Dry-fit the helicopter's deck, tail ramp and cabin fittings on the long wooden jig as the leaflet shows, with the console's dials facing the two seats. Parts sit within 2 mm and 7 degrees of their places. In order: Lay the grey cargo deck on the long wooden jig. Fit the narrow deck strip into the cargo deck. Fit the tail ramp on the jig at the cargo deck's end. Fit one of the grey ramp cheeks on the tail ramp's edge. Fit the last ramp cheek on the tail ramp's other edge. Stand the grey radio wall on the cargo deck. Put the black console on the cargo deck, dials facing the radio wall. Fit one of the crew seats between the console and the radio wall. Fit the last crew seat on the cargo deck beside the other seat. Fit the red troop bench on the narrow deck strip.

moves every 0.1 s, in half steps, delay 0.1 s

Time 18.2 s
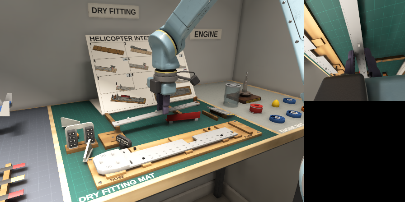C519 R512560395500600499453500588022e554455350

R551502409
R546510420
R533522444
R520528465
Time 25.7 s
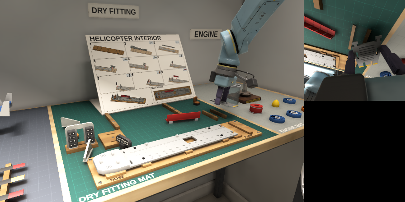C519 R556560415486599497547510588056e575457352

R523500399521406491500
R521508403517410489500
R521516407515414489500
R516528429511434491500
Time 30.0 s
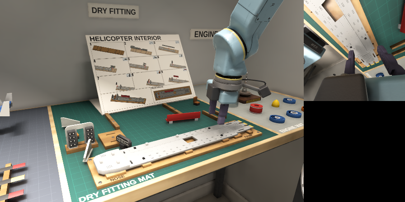C519 R539559379497600506499494600050e562445329

R391492474494562502500
R393492474496562502493
R389494474496564502500
R391494474496564502492
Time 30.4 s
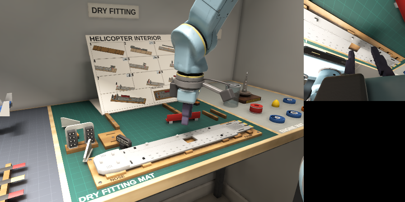C519 R515557373498600504545498589037e551445329

R389492474496564502500
R383492472496568502500
R381492472496570502494
R377492471496572502500
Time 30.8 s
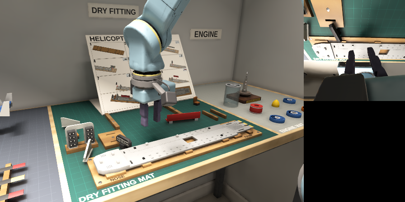C519 R490556367499600502583500556023e538448331

R381496472496568500494
R389504474496564500500e431528510
R409514477498554500500e437528511
R437528485500538500500
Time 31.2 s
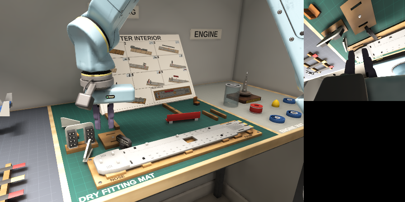C519 R466556362500600500599500512017e523454333

R464530492500522500500
R486520497
R498508500500502502497
R502504500
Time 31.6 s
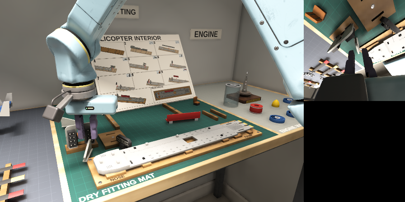C519 R461561360500600500600500501017e518457334

hold
hold
R500500500
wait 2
R502510498500498500500
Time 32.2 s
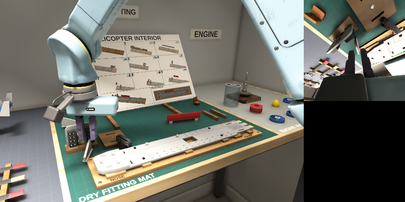C519 R462561360500600500600500501014e518457334

R504520498
R504530498
R502534500
R502526500
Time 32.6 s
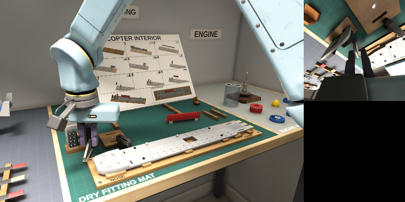C519 R462567360500600500600500502014e515459336

R504514500
hold
hold
R500500500500500500486
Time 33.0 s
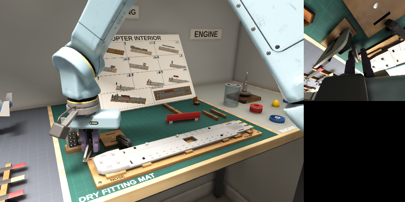C519 R463569360500600500600500502014e515459336

hold
hold
hold
hold
